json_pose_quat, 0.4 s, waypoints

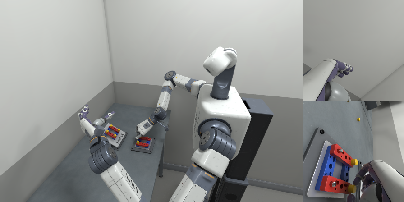R 475 -123 38, 50 -21 -84, 42 91 3, 11, tips 18 28 107, 18 64 108, 7 45 63, -10 42 56, -22 41 51. L 543 188 426, 3 -99 13, -99 -5 -14, 96, tips 15 12 123, 21 -106 124, 4 -106 125, -13 -107 122, -28 -104 102. Camera 204 693 784, 19 -86 -48, -97 -22 0
{"right": {"position": [0.475, -0.123, 0.038], "rotation": [0.281, 0.211, 0.935, -0.048], "gripper": 0.011, "thumb": [0.018, 0.028, 0.107], "index": [0.018, 0.064, 0.108], "middle": [0.007, 0.045, 0.063], "ring": [-0.010, 0.042, 0.056], "little": [-0.022, 0.041, 0.051]}, "left": {"position": [0.543, 0.188, 0.426], "rotation": [0.481, 0.441, -0.492, 0.576], "gripper": 0.096, "thumb": [0.015, 0.012, 0.123], "index": [0.021, -0.106, 0.124], "middle": [0.004, -0.106, 0.125], "ring": [-0.013, -0.107, 0.122], "little": [-0.028, -0.104, 0.102]}}

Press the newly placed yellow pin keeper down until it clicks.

{"right": {"position": [0.475, -0.123, 0.041], "gripper": 0.015, "thumb": [0.018, 0.026, 0.106], "index": [0.017, 0.068, 0.108], "middle": [0.006, 0.044, 0.073], "ring": [-0.010, 0.040, 0.062], "little": [-0.022, 0.039, 0.055]}, "left": {"position": [0.542, 0.188, 0.426]}}
